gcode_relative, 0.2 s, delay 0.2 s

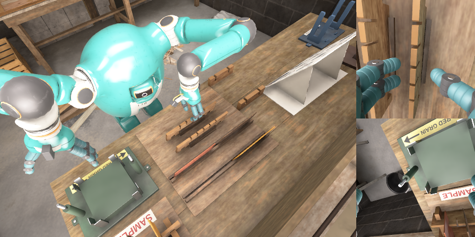R 349 -399 289, -11 -25 -96, 46 84 -28, 126, tips 0 -75 146, 12 74 147, -12 74 147. L 393 23 122, -1 0 -100, -99 15 1, 36, tips 0 27 145, 12 -26 147, -12 -26 146. Base. Camera 714 -305 742, -44 36 -82, 71 70 -7

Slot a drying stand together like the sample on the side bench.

T2 G91 G1 X0.1 Y0.9 Z-18.5 A0.1 B-0.7 C0.0 S26.0
